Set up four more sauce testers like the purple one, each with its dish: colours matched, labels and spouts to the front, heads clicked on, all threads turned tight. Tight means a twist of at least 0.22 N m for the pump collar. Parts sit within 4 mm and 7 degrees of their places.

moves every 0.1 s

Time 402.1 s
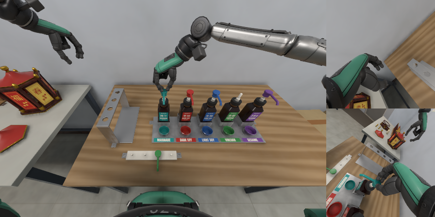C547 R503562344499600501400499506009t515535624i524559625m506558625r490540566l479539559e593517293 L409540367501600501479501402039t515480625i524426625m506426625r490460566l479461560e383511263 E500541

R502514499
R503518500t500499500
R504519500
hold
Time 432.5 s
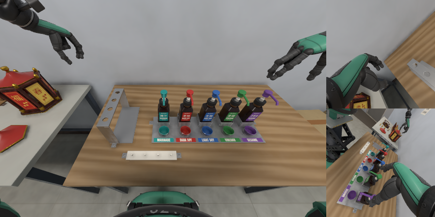C546 R606541332500600501400500509096t515488623i524606624m507606626r490540566l479539560e625519255 L409540367501600501479501402039t515480625i524426625m506426625r490460566l479461560e383511263 E500541

hold
hold
hold
hold
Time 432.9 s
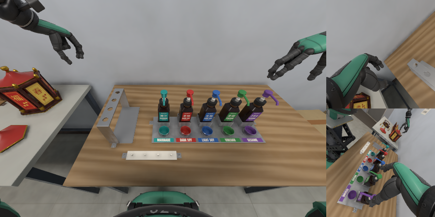C547 R606541332500600501400500509096t515488623i524606624m507606626r490540566l479539560e625519255 L409540367501600501479501402039t515480625i524426625m506426625r490460566l479461560e383511263 E500541

hold
hold
hold
hold
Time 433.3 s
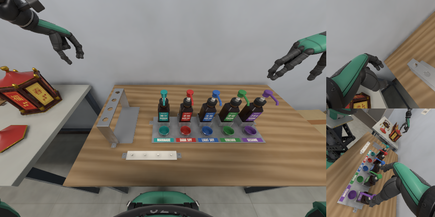C547 R606541332500600501400500509096t515488623i524606624m507606626r490540566l479539560e625519255 L409540367501600501479501402039t515480625i524426625m506426625r490460566l479461560e383511263 E500541

done
